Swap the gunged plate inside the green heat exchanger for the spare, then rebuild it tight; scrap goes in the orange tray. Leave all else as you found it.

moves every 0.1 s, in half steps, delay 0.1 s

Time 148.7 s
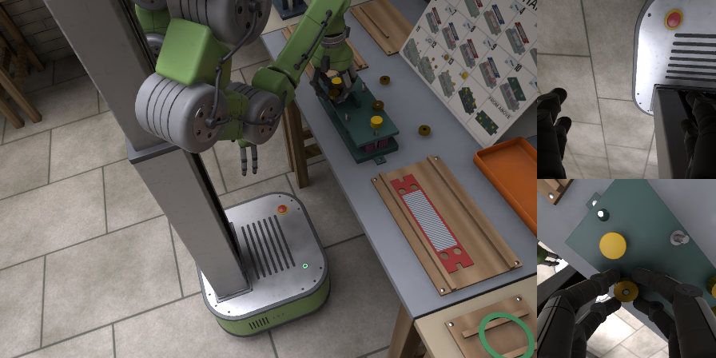C552 R515679452500600500584500445012t519486647i518514647m482515647r482486646e471631391 L439770489473596505527512405126t518574647i518426647m482426647r482574647e406651486

R500496500500624500500
R500498500501624498500
R500500500501624498500
R500500500500624500500e502512504
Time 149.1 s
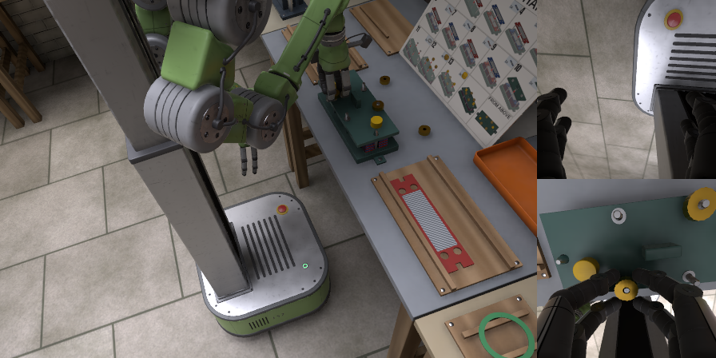C552 R515678452500600500509500400012t519486647i518514647m482515647r482486646e472636392 L439770489473596505527512405126t518574647i518426647m482426647r482574647e406651486

R500500500500624500500e502502501
R498500499500622500500e500498500
R498500499500622500500e500500500
R501500498502624501500e502500501
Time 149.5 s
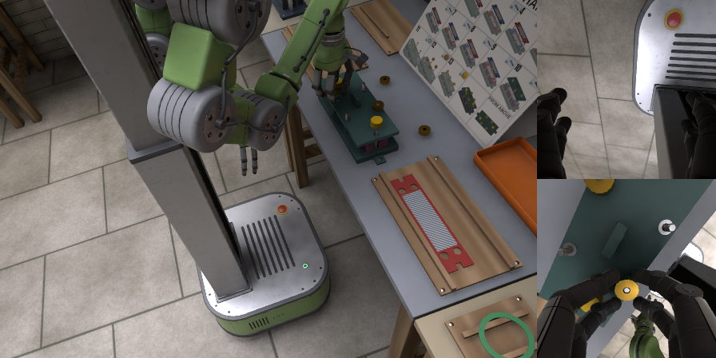C552 R515678453500600500428500430012t519486647i518514647m482515647r482486646e472637392 L439770489473596505527512405126t518574647i518426647m482426647r482574647e406651486

R501502498500624500500
R500504500500624500500e500506500
R500506500500624500500t500503500i500497500m500497500r500502500e498502499
R500508500500624500500t500506500i500495500m500495500r500505500e498502499
